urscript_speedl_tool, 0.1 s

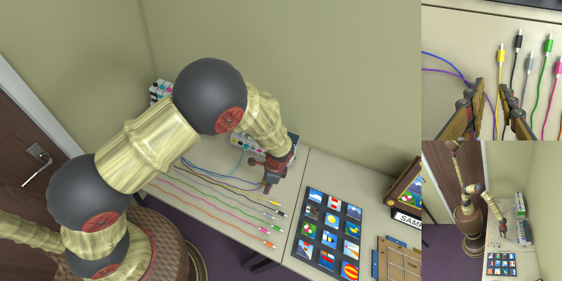R 254 801 357, 9 100 -2, -28 0 -96, 24. Base. Camera 1708, 2 80 60, 100 -2 0

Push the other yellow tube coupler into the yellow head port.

speedl(in_tool([0.111, 0.051, 0.055, -0.03, -0.01, 0.32]), a=5)
rq_move(208)
set_base([0.000, 0.000, 0.00])
